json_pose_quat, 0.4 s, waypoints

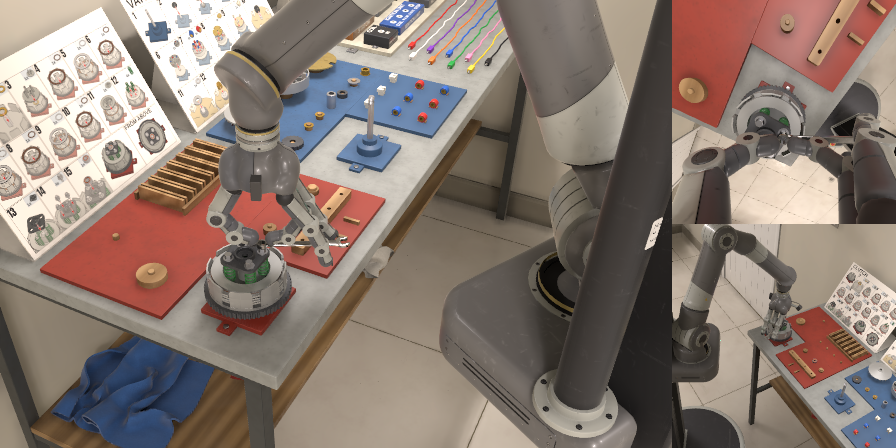R 443 260 119, 0 2 -100, -57 -82 -1, 8, tips 0 -17 159, 30 102 174, 0 14 161, -30 95 176. Base. Camera -366 689 862, 65 -45 -61, -57 -82 1
{"arm": {"position": [0.443, 0.260, 0.119], "rotation": [0.009, -0.955, 0.296, 0.004], "gripper": 0.008, "thumb": [0.000, -0.017, 0.159], "index": [0.030, 0.102, 0.174], "middle": [0.000, 0.014, 0.161], "ring": [-0.030, 0.095, 0.176]}, "base": [0.000, 0.000, 0.000]}

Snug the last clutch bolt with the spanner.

{"arm": {"position": [0.442, 0.259, 0.122], "rotation": [0.006, -0.961, 0.275, 0.004], "gripper": 0.000, "thumb": [0.000, 0.004, 0.144], "index": [0.030, 0.108, 0.170], "middle": [0.000, -0.018, 0.136], "ring": [-0.030, 0.094, 0.177]}, "base": [0.000, 0.000, 0.001]}
